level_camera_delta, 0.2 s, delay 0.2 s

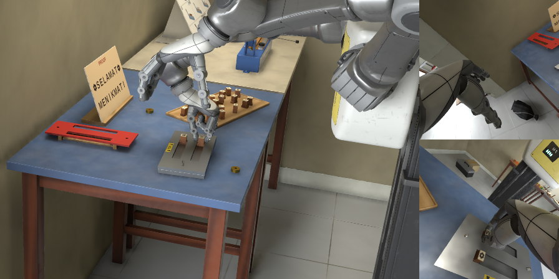R 47 775 1805, 0 100 0, 99 0 -17, 5, tips 16 35 134, 17 64 136, 7 49 68, -11 46 60. L -23 482 1316, 0 100 0, 98 0 -21, 104, tips 9 10 133, 25 -112 135, 6 -113 135, -11 -113 131. Base. Camera 815, 3 40 92, 100 -9 0

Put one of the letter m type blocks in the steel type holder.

R500500500500500500503t500498500i500501500m500500500r500500500 L500500500 B500500500
